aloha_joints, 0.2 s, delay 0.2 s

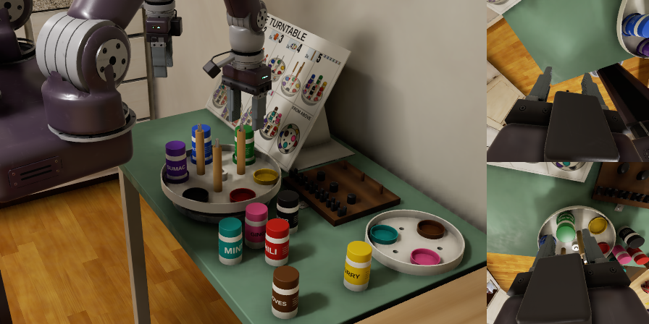R joints -19 44 10 98 0 28 7, 459 -53 146, 0 0 -100, 19 -98 0, 55. L joints 1 21 23 109 0 27 -44, 410 198 200, 1 0 -100, -67 -74 0, 60. Torso joints 788. Base. Camera -275 -1000 704, 53 69 -48, 79 -61 0
[0.024, 0.371, 0.393, 1.903, 0.002, 0.466, -0.760, 0.63, -0.327, 0.767, 0.170, 1.704, 0.006, 0.497, 0.129, 0.58, 0.788, 0.000, 0.000, 0.000]

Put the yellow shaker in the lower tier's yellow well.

[0.025, 0.372, 0.393, 1.902, 0.002, 0.467, -0.760, 0.63, -0.252, 0.661, 0.167, 1.783, -0.003, 0.534, 0.116, 0.58, 0.788, 0.000, 0.000, 0.000]
